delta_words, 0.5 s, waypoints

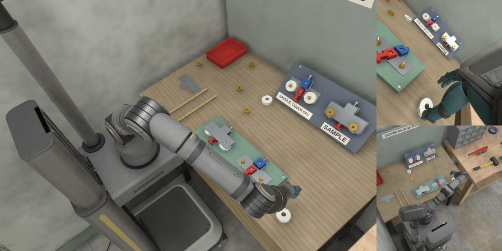R 129 820 348, 0 100 1, 83 -1 56, 65, tips 13 0 104, 18 79 106, 3 78 106. Base. Camera 891, -13 77 62, 99 17 0

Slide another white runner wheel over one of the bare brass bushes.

R right 6 down 36 near 15 tipnear 1 ccw 2 close 1t500500500i500499500m500500500 B500500500
